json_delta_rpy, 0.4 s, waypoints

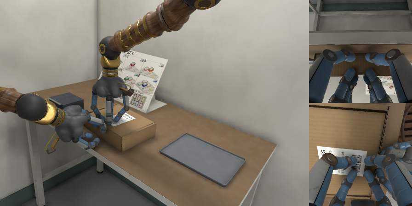R 599 -113 881, 1 0 -100, -45 89 -1, 32, tips 0 -26 179, 25 0 179, 0 26 179, -26 0 179. L 528 -90 840, 75 -25 -61, -18 81 -56, 42, tips 0 30 179, 30 0 179, 1 -32 179, -34 0 180. Base. Camera -150 -555 1319, 87 30 -38, 36 -93 9

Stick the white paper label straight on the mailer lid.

{"right": {"position": {"x": -1.0, "y": -0.8, "z": -4.8}, "rotation": {"roll": 0.4, "pitch": 0.7, "yaw": -0.3}, "grip": 0.23, "thumb": {"thumb_x": 0.0, "thumb_y": -12.3, "thumb_z": 3.1}, "index": {"index_x": 6.3, "index_y": 0.0, "index_z": 0.1}, "middle": {"middle_x": 0.0, "middle_y": 6.2, "middle_z": 0.0}, "ring": {"ring_x": -9.2, "ring_y": 0.9, "ring_z": 1.1}}, "left": {"position": {"x": 6.2, "y": -0.8, "z": -1.7}, "rotation": {"roll": 0.1, "pitch": 0.2, "yaw": 0.1}, "grip": 0.25, "thumb": {"thumb_x": 0.0, "thumb_y": -0.8, "thumb_z": -0.4}, "index": {"index_x": 0.4, "index_y": 0.2, "index_z": 0.3}, "middle": {"middle_x": -3.0, "middle_y": -5.7, "middle_z": 2.3}, "ring": {"ring_x": 2.1, "ring_y": -1.2, "ring_z": 0.1}}, "base": {"forward": -0.1, "left": 0.0, "turn_left": 0.0}}
